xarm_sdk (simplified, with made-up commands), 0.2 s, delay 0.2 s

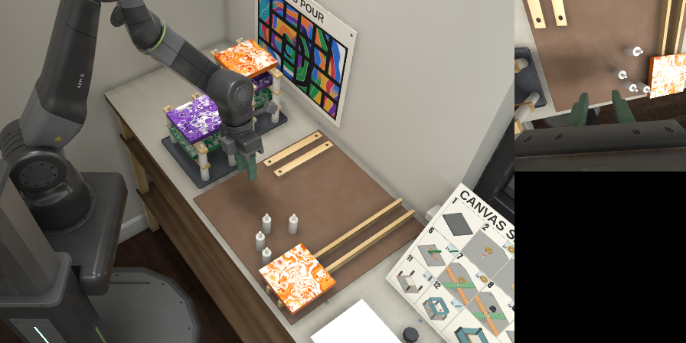R 147 -437 963, -19 -14 -97, -79 -57 23, 36. Base. Camera -627 -461 1919, 63 0 -78, 0 -100 0
arm.set_servo_cartesian([146.5, -436.9, 962.9, 166.6, -0.1, -54.3])
arm.set_gripper_position(279)
base.move(0.0, 0.0, 0.0)

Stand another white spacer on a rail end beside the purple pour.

arm.set_servo_cartesian([84.7, -479.4, 903.7, 178.4, 0.0, -54.1])
base.move(-0.3, 0.1, 0.0)
